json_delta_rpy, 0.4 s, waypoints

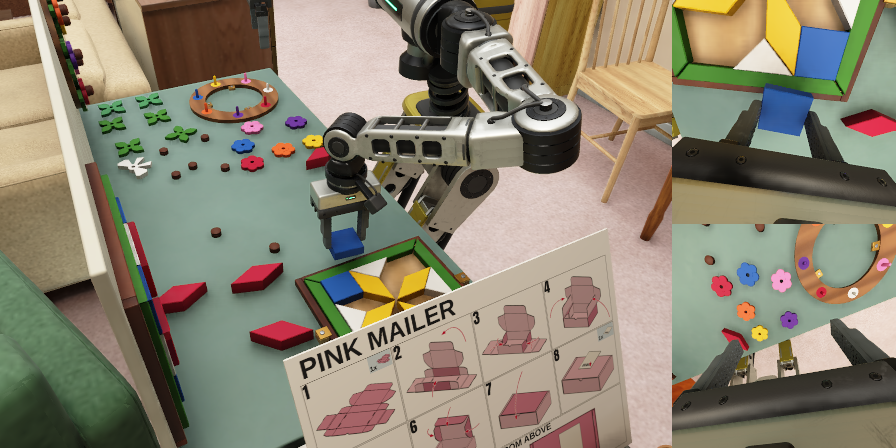R 360 -180 251, 0 0 -100, 0 -100 0, 110. L 308 357 76, 1 0 -100, 100 8 1, 55. Base. Camera 516 1053 731, -20 -73 -65, -96 26 0

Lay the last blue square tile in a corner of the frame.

{"right": {"position": {"x": 0.1, "y": 0.5, "z": 0.0}}, "left": {"position": {"x": -89.0, "y": 34.6, "z": 0.0}, "rotation": {"roll": 0.2, "pitch": 0.3, "yaw": 5.2}, "grip": 0.41}}
